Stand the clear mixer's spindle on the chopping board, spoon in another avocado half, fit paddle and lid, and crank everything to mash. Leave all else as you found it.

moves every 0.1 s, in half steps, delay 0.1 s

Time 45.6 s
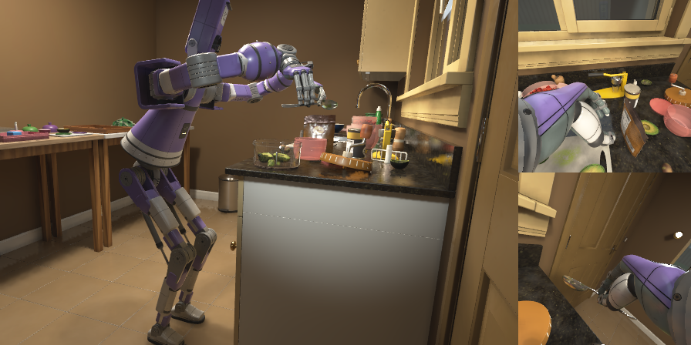C511 R535493508522593469513466407000t516540624i521554625m504552625r488549622e459475511 L563491651488585448402500522036t515479624i524428625m507428625r490460566e492482726

R471482525501482503500e474484485
R487492514
hold
hold
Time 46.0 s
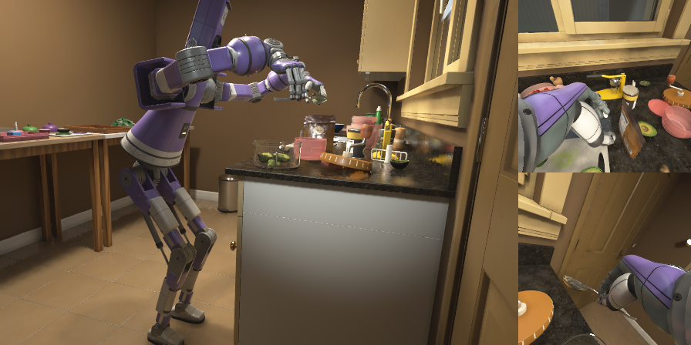C511 R530490513524593472524466409000t516540624i521554625m504552625r488549622e452472507 L563490650488585448403500522036t515479624i524428625m507428625r490460566e493481725

hold
hold
B499501499
B498503498
B497505496
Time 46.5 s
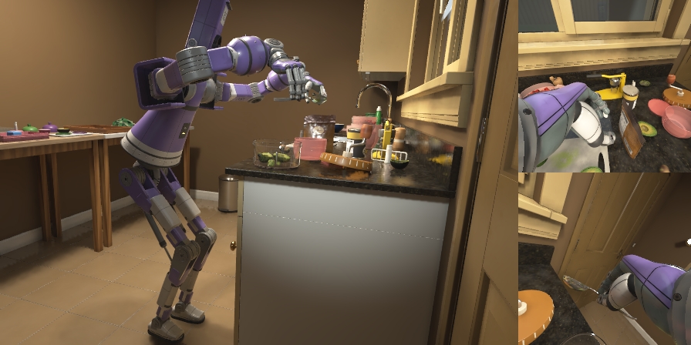C511 R530490513524593472524466409000t516540624i521554625m504552625r488549622e452472508 L563490650488585448403500522036t515479624i524428625m507428625r490460566e493481725

B496508494
B495510493
B494512491
B493514489
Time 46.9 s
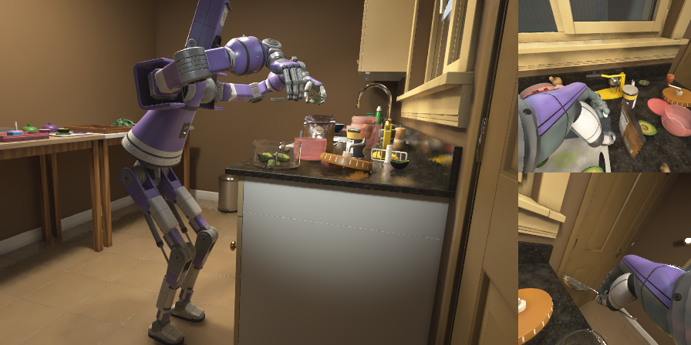C511 R528490514524593472522466408000t516540624i521554625m504552625r488549622e450472510 L563490651487585449403500524036t515479624i524428625m507428625r490460566e494481727

B492516488
B490518486
Rt499509497 B489520485
B488522483
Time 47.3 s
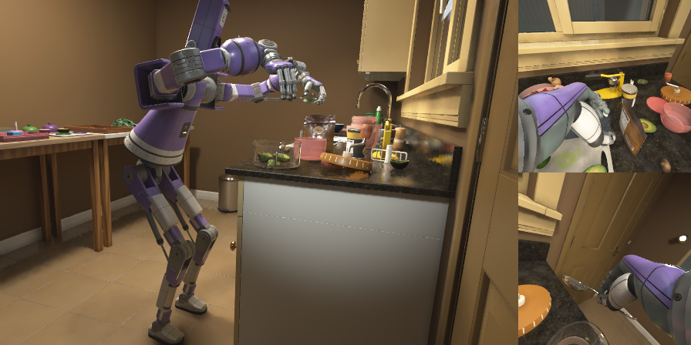C511 R523490517523593471519466408000t516540624i521554625m504552625r488549622e445472516 L563490653485585449404500527036t515479624i524428625m507428625r490460566e497481732

B488524482
B486526480
L502500501 B485528479
B484530478
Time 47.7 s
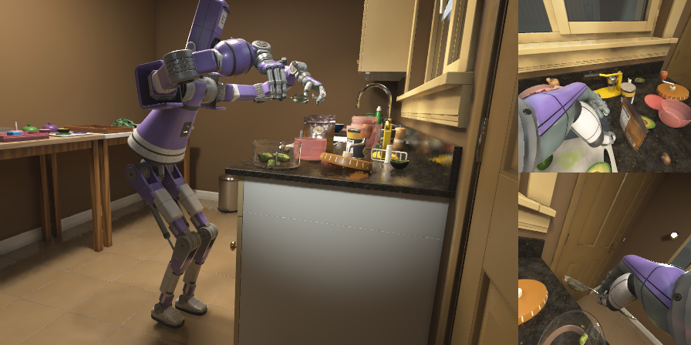C511 R516490523521593470514466407000t515540624i521554625m504552625r488549622e438472526 L563490656483585450405500532036t515479624i524428625m507428625r490460566e501481738

B484531476
B484532476
B483534474
B482536473
